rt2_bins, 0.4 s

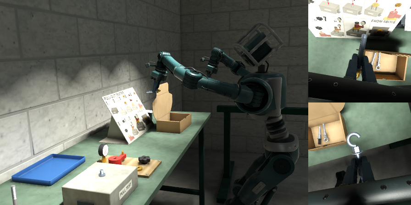R 393 -210 281, 35 1 -94, 1 -100 0, 12. L 613 148 273, 34 -6 -94, -11 -99 2, 11. Base. Camera -92 1714 509, 41 -90 -18, -91 -41 -4

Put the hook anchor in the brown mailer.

0 128 128 128 128 128 128 255 117 124 125 126 128 130 255 128 128 128
